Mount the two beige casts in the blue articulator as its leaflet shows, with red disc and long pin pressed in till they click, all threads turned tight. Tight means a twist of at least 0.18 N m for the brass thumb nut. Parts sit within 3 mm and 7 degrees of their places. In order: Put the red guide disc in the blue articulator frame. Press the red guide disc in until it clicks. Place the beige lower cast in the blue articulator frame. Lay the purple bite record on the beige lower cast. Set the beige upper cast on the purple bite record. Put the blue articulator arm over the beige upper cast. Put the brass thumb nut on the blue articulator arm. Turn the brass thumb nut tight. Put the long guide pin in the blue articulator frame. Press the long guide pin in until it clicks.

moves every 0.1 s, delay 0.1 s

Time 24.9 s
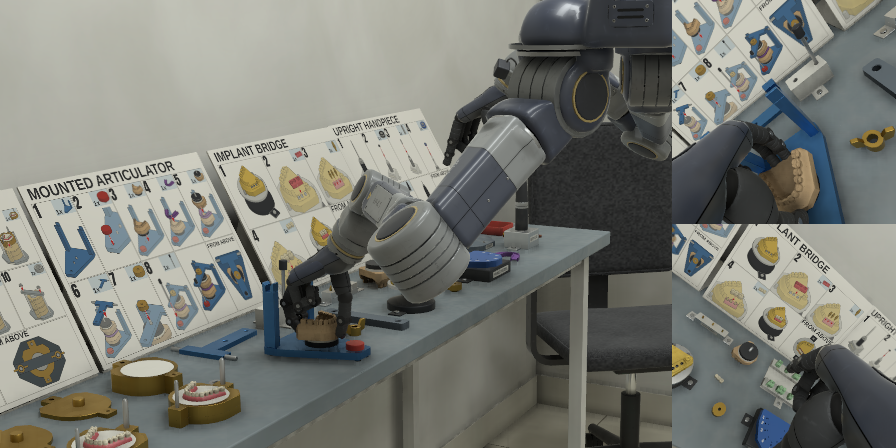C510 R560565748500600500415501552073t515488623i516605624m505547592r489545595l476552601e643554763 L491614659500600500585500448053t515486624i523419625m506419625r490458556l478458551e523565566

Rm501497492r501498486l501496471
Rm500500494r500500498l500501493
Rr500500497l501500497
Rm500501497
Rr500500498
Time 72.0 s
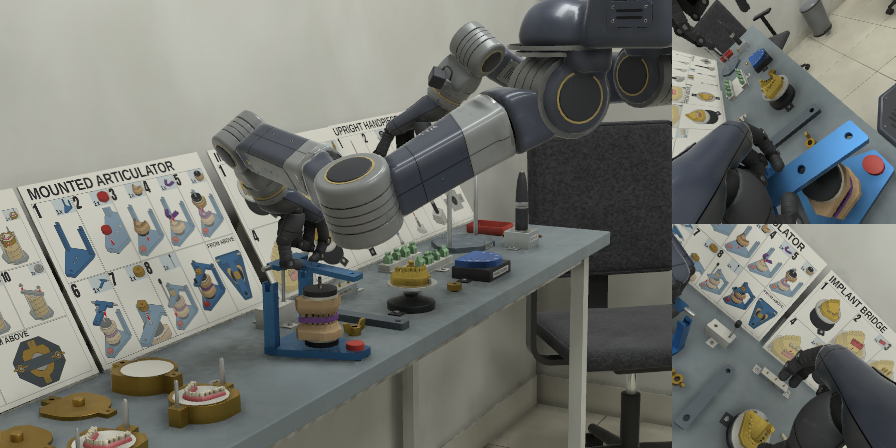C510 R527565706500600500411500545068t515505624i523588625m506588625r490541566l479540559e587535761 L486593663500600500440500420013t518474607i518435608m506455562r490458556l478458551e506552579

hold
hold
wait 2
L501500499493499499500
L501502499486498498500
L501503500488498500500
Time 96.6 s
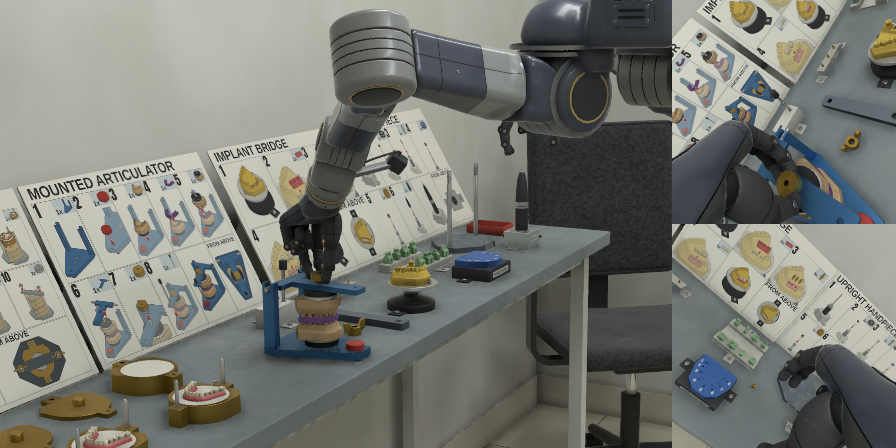C510 R590565785500600500411500545068t515505624i523588625m506588625r490541566l479540559e672555746 L491593659500600500542500409019t515470624i524436626m506435625r490458556l478459551e510510564

L499502498500526500500e502537488
L499502498500529500500e502552488
L500502498500530500500
L500502498500534500500
L500502499500543500500e487527521
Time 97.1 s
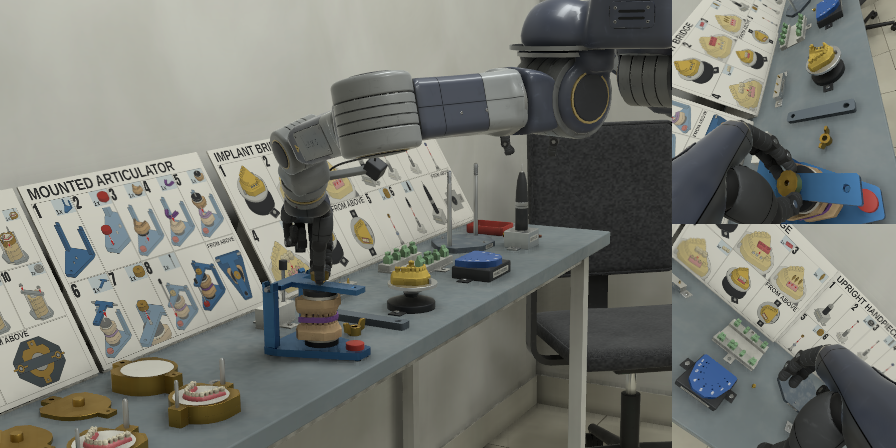C510 R590565785500600500411500545068t515505624i523588625m506588625r490541566l479540559e672555746 L491593659499600500491500400019t516470624i524436626m506435625r490458556l478459551e511525561

L500502499500550500500
L500502499500553500500e477509542
L500502499500554500500t501480493m500508497r499499499l500499499
L500502499499554500500e479499553
L500502500499554500500e483494554
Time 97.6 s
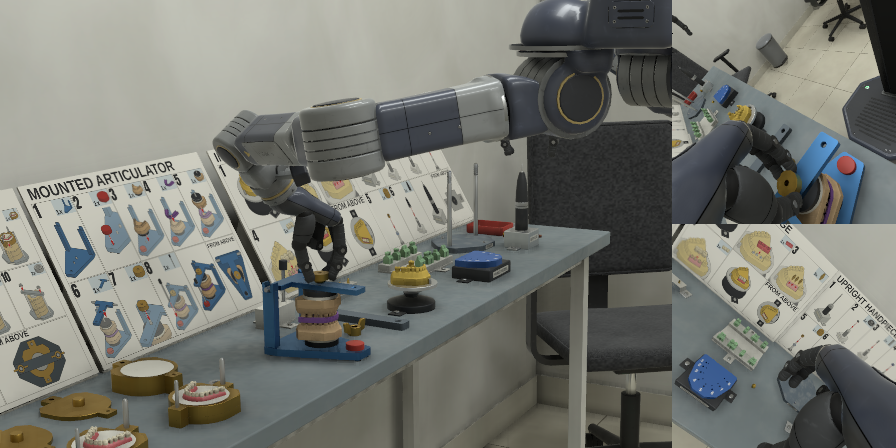C510 R590565785500600500411500545068t515505624i523588625m506588625r490541566l479540559e672555746 L491593659500600501414500450019t516470624i524436626m506435625r490458556l478458551e501533579

L500502500500554500500
L500502499500554500500e492493549
L501502500499554501500e495487546
L501502500499551501500t502478493e498482539
L501502500500542500500e499482528
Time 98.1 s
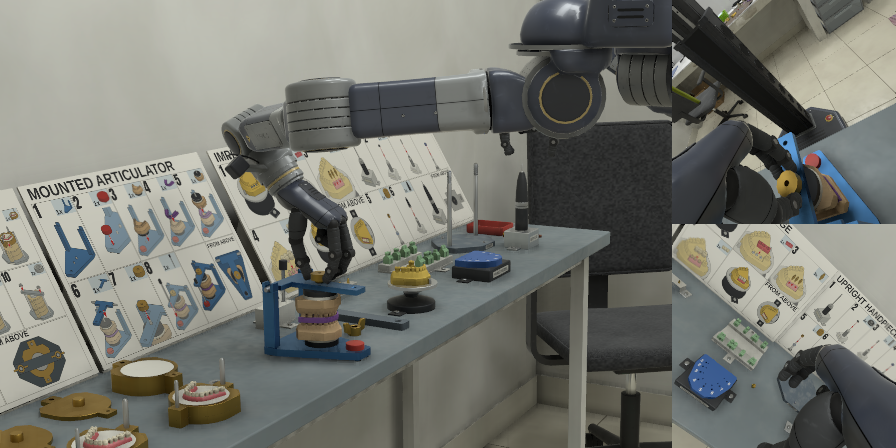C510 R590565785500600500411500545068t515505624i523588625m506588625r490541566l479540559e672555746 L491593659500600500412500547019t515470624i524436626m506435624r490457555l478458551e495529605

L501502499500529500500
hold
L500502499500501500500
L500502499500498500500
hold
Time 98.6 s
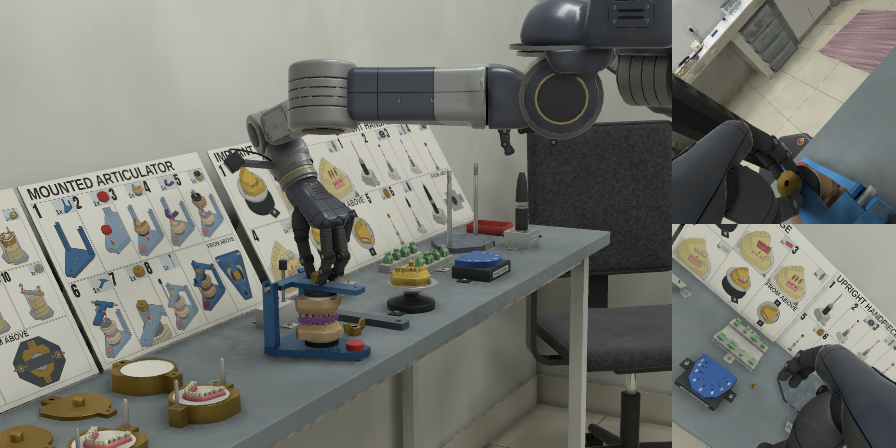C510 R590565785500600500411500545068t515505624i523588625m506588625r490541566l479540559e672555746 L491593659500600500431500573019t516470624i524436626m507435624r490457555l478458551e495524612

hold
hold
Le500508500
Le500515499
Lt501483495i498511497m500506498e501516497
L501501499t500494499i499504499m500502500
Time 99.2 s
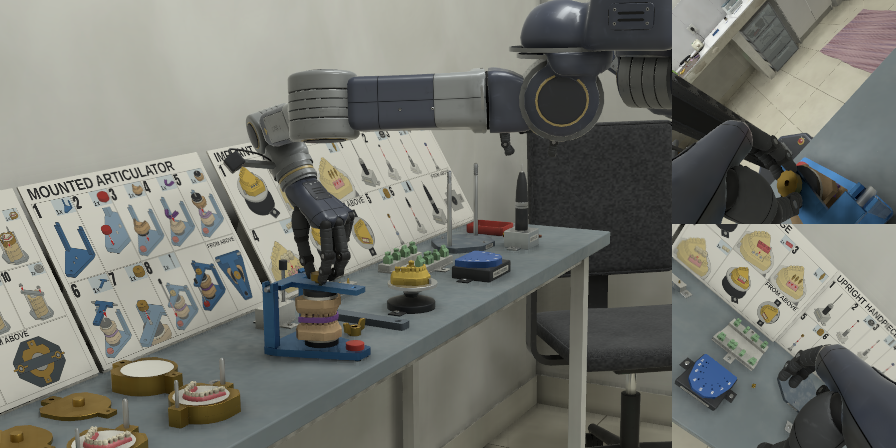C510 R590565785500600500411500545068t515505624i523588625m506588625r490541566l479540559e672555746 L491593659500600500431500573019t515470624i524436626m507435624r490457555l478458551e495527612

Lt500501500i500499500m500499500
L501499499t500502500i500498500m500498500
L500498499t500503500i500497500m500497500
L500498499500498500500t500503500i500496500m500496500
L500499499500495500500t500506500i500492499m500493500r500501502l500501501
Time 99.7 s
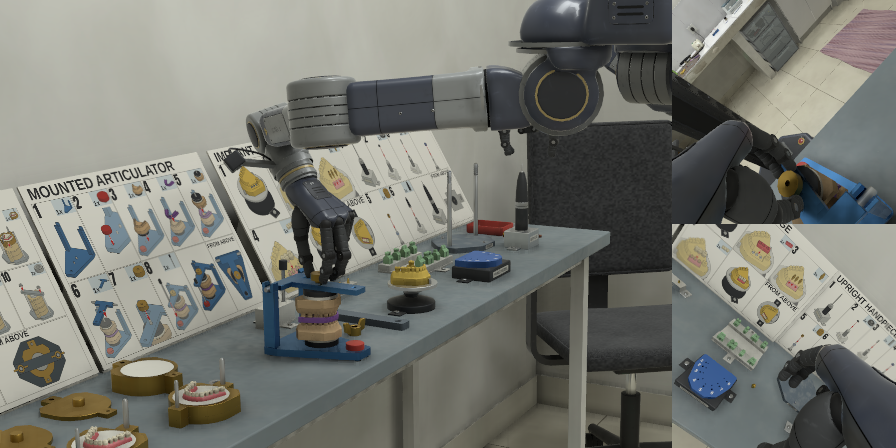C510 R590565785500600500411500545068t515505624i523588625m506588625r490541566l479540559e673555746 L491593660500600500431500572025t515473625i524433626m507432625r490457555l478458551e495528611

L501500498500485500500i500494499m500495500r500502506l501502505
L501500498500473500500i500497500m500498501r500501505l500502504
L500500498501461500500r500501507l501502506e500508478
L499500498501452500500m500501500
L500499498500448500500r500501504l501501504e505512461
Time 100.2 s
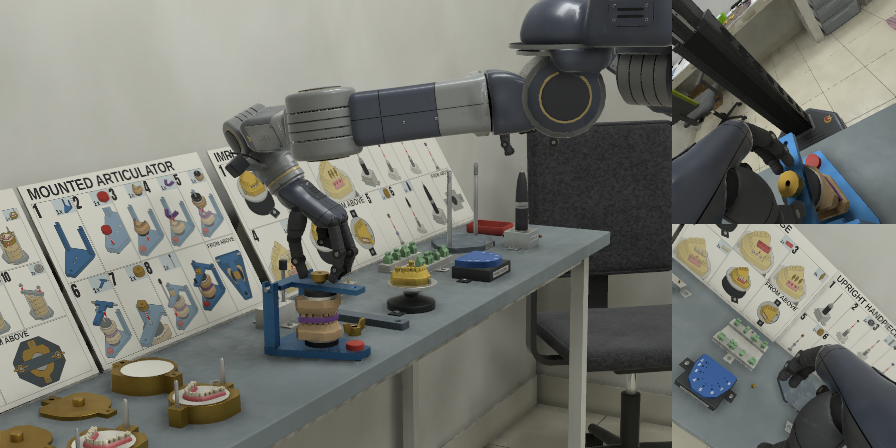C510 R590565785500600500411500545068t515505624i523588625m506588625r490541566l479540559e673555746 L491593659500600500405500531036t515479625i524427626m507428626r490459563l478461556e496531605

L501499498500447500500r500500502e509510455
L501499498501447500500e513509451
L501499498501447500500r500500501
L501499498501447500500e521505451
L501499498501447500500
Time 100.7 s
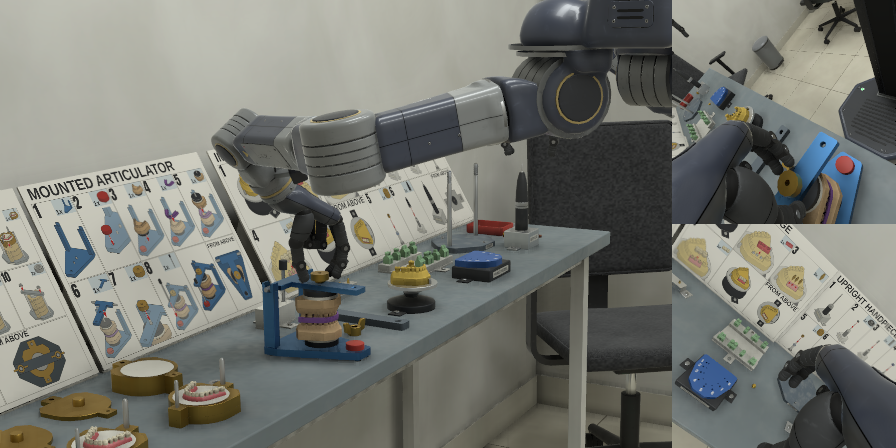C510 R590565785500600500411500545068t515505624i523588625m506588625r490541566l479540559e672555746 L491592659500600499424500435036t515479625i524427626m507428625r490460566l479461559e501537580

L501500499501448500500e523496460
L502500499501450500500
L502500499500457501500e514479476
L502500500500464501500
L502500500500467500500e503480494
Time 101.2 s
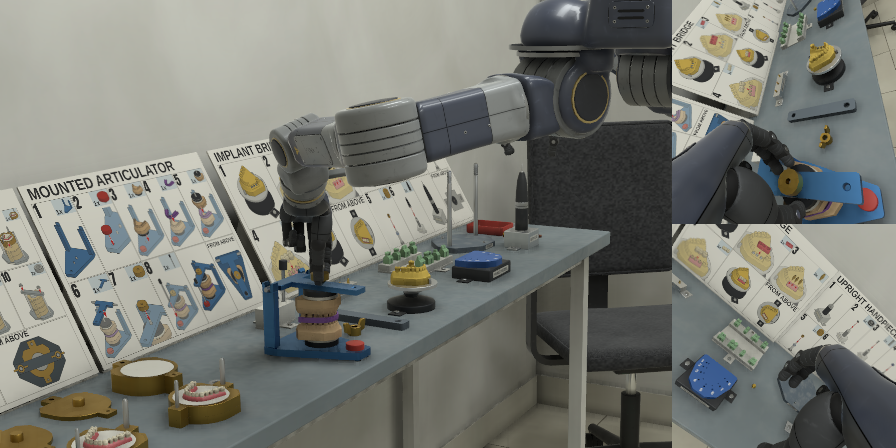C510 R590565785500600500411500545068t515505624i523588625m506588625r490541566l479540559e672555746 L491593659500600499505499400036t515479625i524427626m507428625r490460566l479461559e512532560

L502500500501468500500e502492497
L502499500501468500500
L502499499500467500500
L501500500500466500500
L500500500500460500500
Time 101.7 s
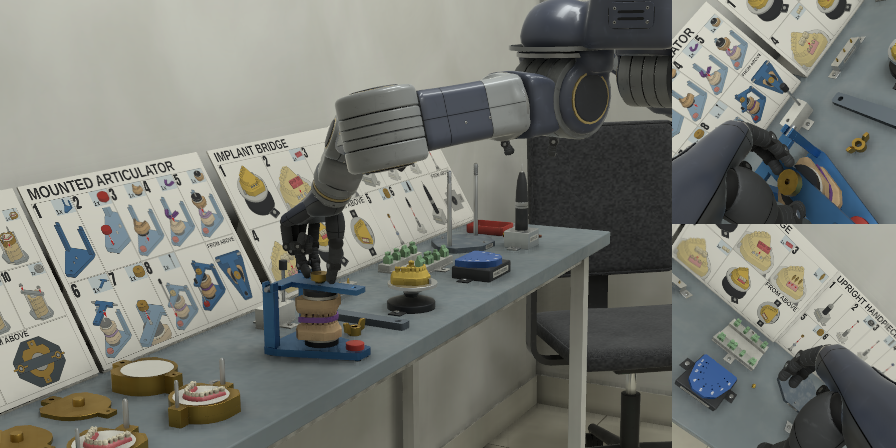C510 R590565785500600500411500545068t515505624i523588625m506588625r490541566l479540559e672555746 L492592659500600500562500422036t515479625i524427626m507428625r490460566l479461559e512528559

L500499500500453500500
L500499501500449500500e476523547
L500500501500449500500
L500500500499456500500e483516550
L502501499498466500500e488508541
